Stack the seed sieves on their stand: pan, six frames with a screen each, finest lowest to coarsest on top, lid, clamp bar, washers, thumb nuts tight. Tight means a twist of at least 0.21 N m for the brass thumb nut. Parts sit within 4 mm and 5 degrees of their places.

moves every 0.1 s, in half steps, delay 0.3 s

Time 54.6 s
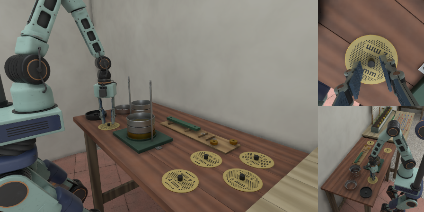C517 R433587488500600500600500497036e402436467

hold
R500498500500500500464
hold
R500500500
hold
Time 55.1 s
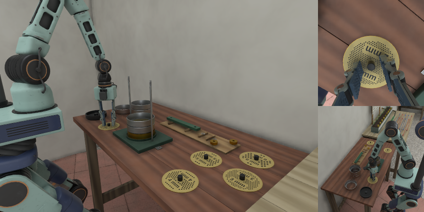C517 R433589488500600500600500497036e404438470

hold
hold
R500498500
R500490500
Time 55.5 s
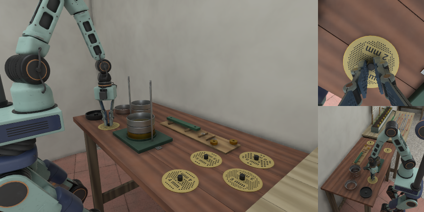C517 R433589488500600500600500497014e404438470

R500476500
R502454499
R502434496
R509416492
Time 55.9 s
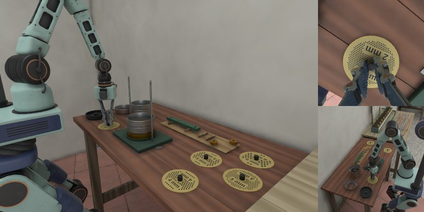C517 R433588488500600500600500497013e403437469

R516404488
R520398483
R521398480
R522398482
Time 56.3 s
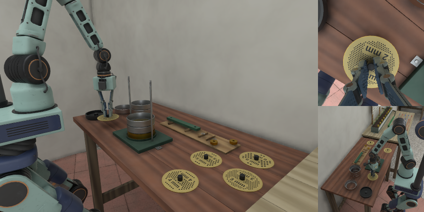C517 R434574487500600500600500497013e395431457

R522398482
R523398481
R525402480
R528408478
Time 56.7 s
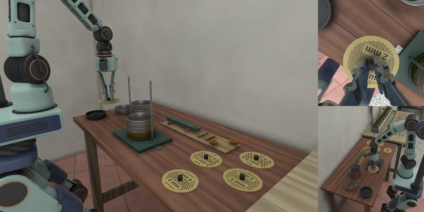C517 R438552484500600501600500497013e388426437

R532416473
R538428470e499502479
R543438466
R547450461
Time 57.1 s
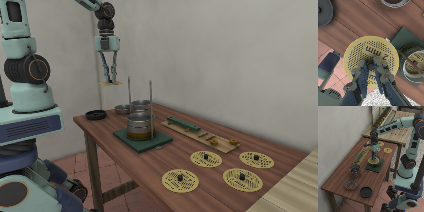C517 R444530479500600501600500497013e383426424

R551462457
R556474453
R560484453
R562496452
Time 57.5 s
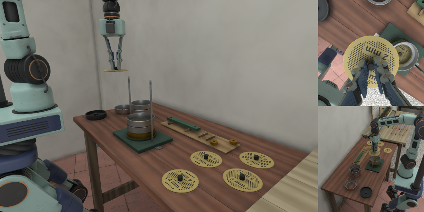C517 R453516472500600500600500497013e383427421

R558508452
R551524457
R544538465
R535552473
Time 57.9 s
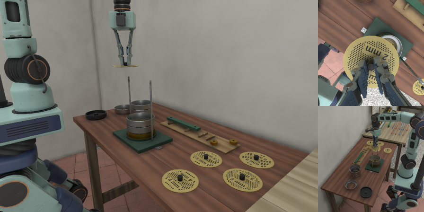C517 R466512462499600500600501497013e387426428

R527568479
R516582488
R508592495
R503600498
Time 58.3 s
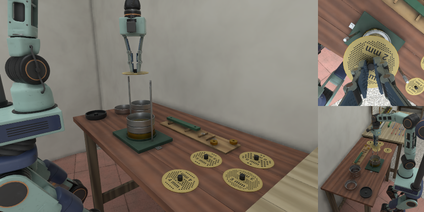C517 R476520454499600500600501497013e393427438

R500600500
R498596501
R499584503e539522539
R499558503e528516530
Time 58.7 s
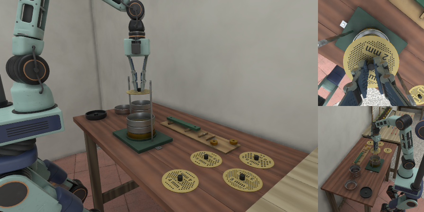C517 R479540452499600500600501497013e401430447

R500534500
R499514498
hold
hold
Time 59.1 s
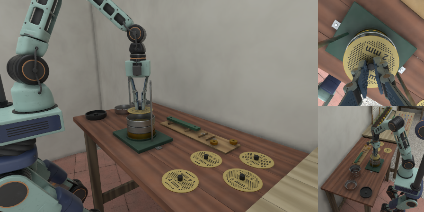C517 R479558452499600500600501497013e409434456

R500500500
R500502500
R500512500
R500522500
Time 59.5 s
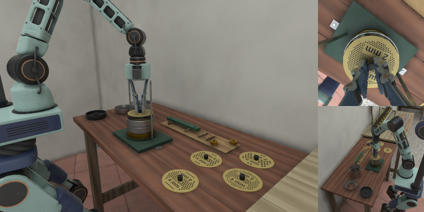C517 R479560452500600500600500497013e410434456

R500536500
R498542501
R501534502
R502520499
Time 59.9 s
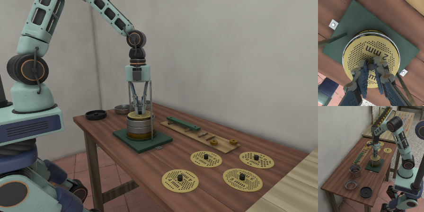C517 R479563452500600500600500497013e412435457

R500510500
hold
hold
R500500500500500500531
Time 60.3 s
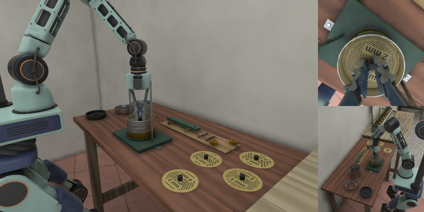C517 R479570452500600500600500497013e417438460

hold
hold
hold
hold
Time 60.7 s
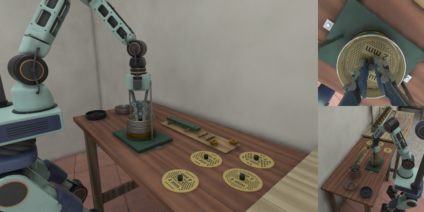C517 R479571452500600500600500497018e417438460

hold
R500498500
R500486500
R500472500
R500448500
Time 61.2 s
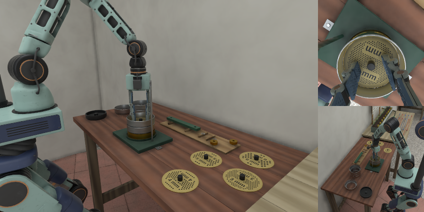C517 R479571452500600500600500497045e417438460

R498424501
R499406498e448474469
R499398498
R500394500
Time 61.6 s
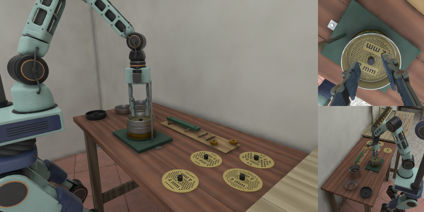C517 R479562452500600500600500497045e413436457

R498394501
R497398507
R495408515
R491422527
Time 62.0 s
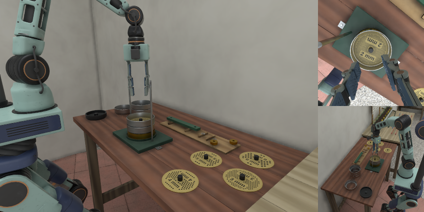C517 R479539452501600500600499497045e401430448

R486442537
R481466552
R477488566
R473508581
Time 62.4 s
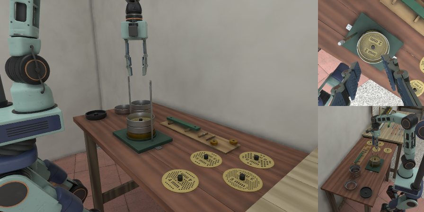C517 R477520456501600500600499497045e394427439

R467522591
R468534596
R467542594
R469546590
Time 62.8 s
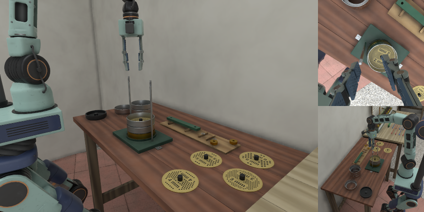C517 R471519472500600500600500497045e392427439

R470550587e502510553
R470554587
R470554587
R470554585
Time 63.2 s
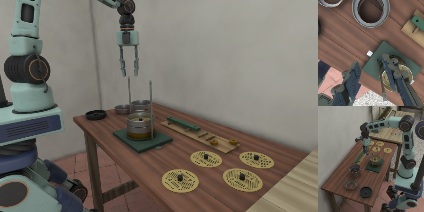C517 R464528492500600499600500497045e393428447

R470556585
R470554585
R470554585
R469556586
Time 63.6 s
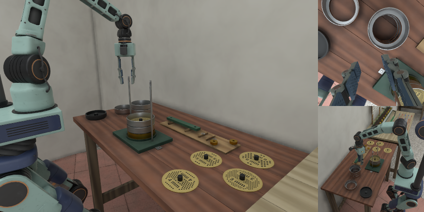C517 R456541511500600499600500497045e394432461

R469556586e496536566
R470556585e495540564
R473556578e499542559
R480562559e503540550
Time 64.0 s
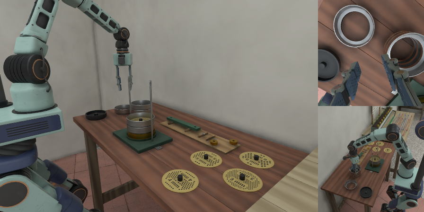C517 R449553530500600499600500497045e394438475

R487562539e505534539
R494550520e507524526
R499532506e506514513
R502516499e503504505
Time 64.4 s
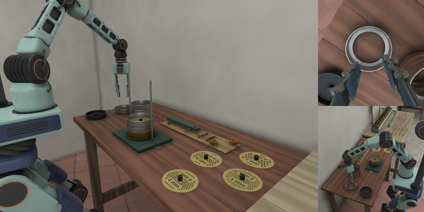C517 R443567544500600499600500497045e394448489

Re501500502
hold
hold
R500504500500500500540
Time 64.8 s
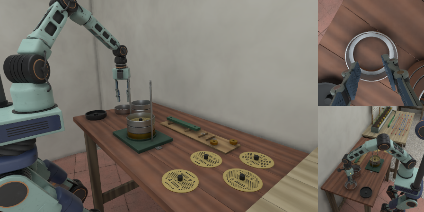C517 R443573546500600500600500497045e395452493

R500512500500500500540
R500516500500500500540
R502516499500500500540
R500516500500500500540
R500516500500500500540
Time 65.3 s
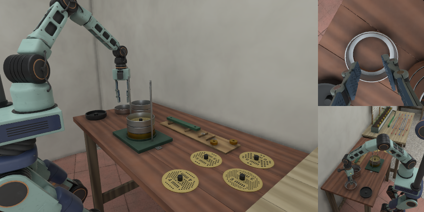C517 R443574546500600500600500497045e395452493

R500516500500500500540
R500516500500500500540
R500516500500500500540
R500518500500500500540
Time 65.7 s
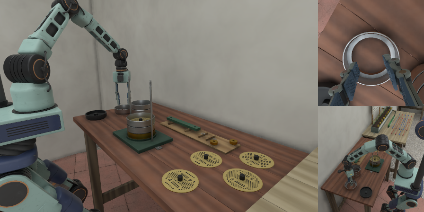C517 R443578546500600500600500497055e396454495

R500518500500500500540
R500518500502500499529
R501520502
R500526500
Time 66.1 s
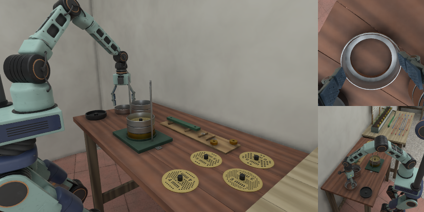C517 R443582546500600499600500497109e397456496

R500526500
R500520500
R500510500
hold
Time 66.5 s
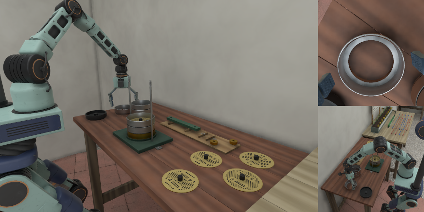C517 R443587546500600500600500497138e398458498

hold
R500500500500500500460
R500500500500500500460
R500500500500500500460
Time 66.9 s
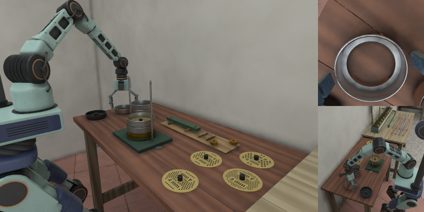C517 R443589546500600500600500497138e398459499

R500500500500500500460
R500500500501500502460
R500500500499500503490
R500498500498500501490
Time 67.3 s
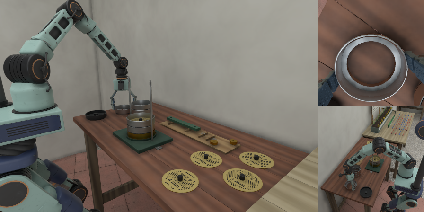C517 R443589546501600500600499497119e398459499

R500490500500500500490
R500476500
R501452497
R502430492e480466472
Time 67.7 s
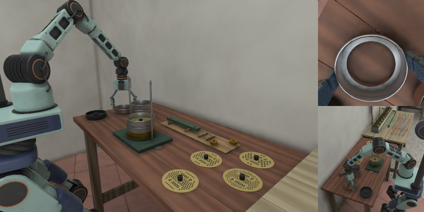C517 R443589546500600500600500497119e399459499

R506412480
R510402470
R513398464
R513398461
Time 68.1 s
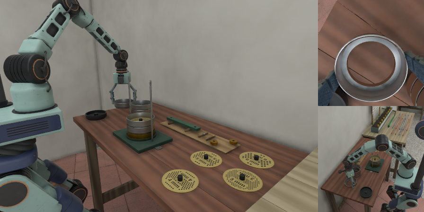C517 R444577545500600501600500497119e396454495

R514400458
R516400457
R515400460e487468449
R515402460
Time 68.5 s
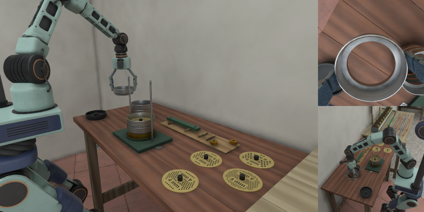C517 R447555537500600501600500497119e394443482

R514408458
R516412454
R519422451
R521430447
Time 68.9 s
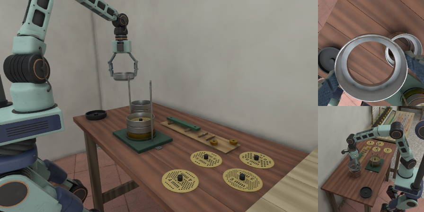C517 R450532528500600501600500497119e392435469

R523440439
R524448433
R526458428
R528468424
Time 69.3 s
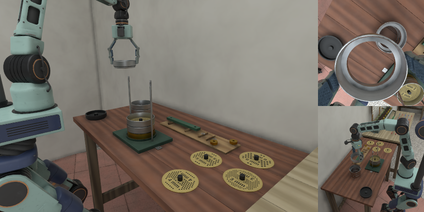C517 R454516517500600501600500497119e391430458

R530478415
R531486410
R533494406
R536498402
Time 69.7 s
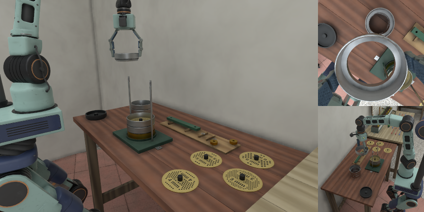C517 R460507500499600501600501497119e391428448

R536500400
R534502403
R530510413
R528518424
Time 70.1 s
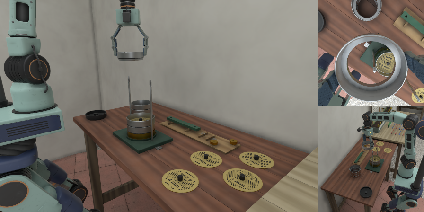C517 R469506479499600501600501497119e391427439

R524532436
R519544448
R515556460
R510566470
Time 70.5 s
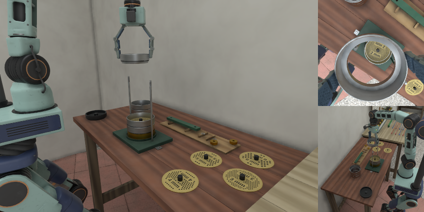C517 R475509461499600501600501497119e391427437

R506580482e516506530
R505590492
R502600499
R502604499
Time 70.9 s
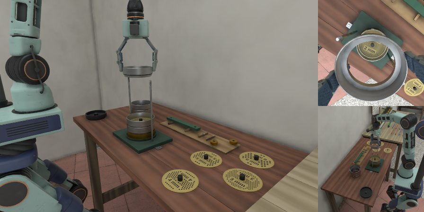C517 R478523452499600501600501497119e395427440

R500598500
R501584502
R501558502
R498536501
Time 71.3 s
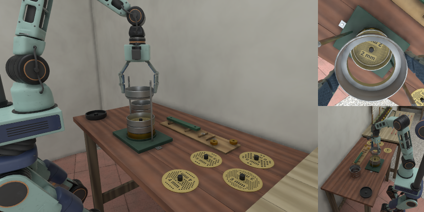C517 R479545452499600500600501497119e402430450

R497516499
hold
hold
hold
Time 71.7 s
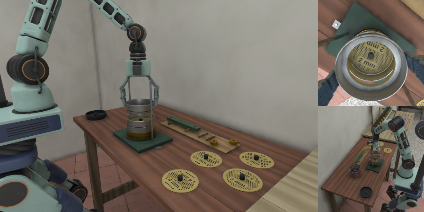C517 R479557452499600500600501497119e409434456

hold
R501512502
R501524502
R502532499
R500532500
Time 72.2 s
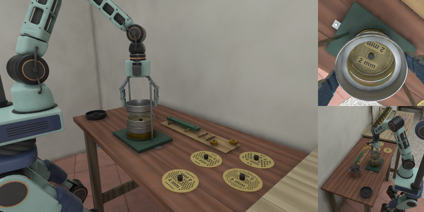C517 R479558452500600500600500497119e409434456

R501526502e512510516
R500518500
hold
R499502498
